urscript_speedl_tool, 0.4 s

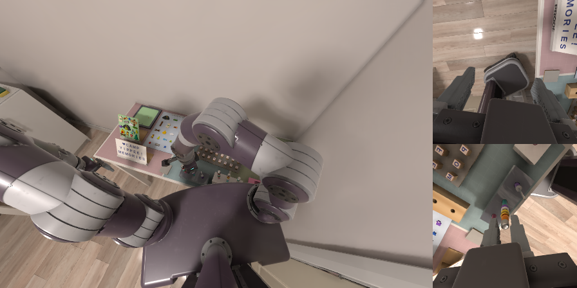R -122 694 259, 0 100 1, 48 1 -88, 21. L -487 619 184, -1 100 0, 56 0 83, 94. Base. Camera 854, 0 87 49, 100 0 0

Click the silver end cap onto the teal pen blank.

speedl(in_tool([0.000, -0.001, -0.013, 0.00, 0.00, 0.00]), a=5) # right
rq_move(182) # right
speedl(in_tool([0.000, 0.000, 0.000, 0.00, 0.00, 0.00]), a=5) # left
rq_move(0) # left
set_base([0.000, 0.000, 0.000])
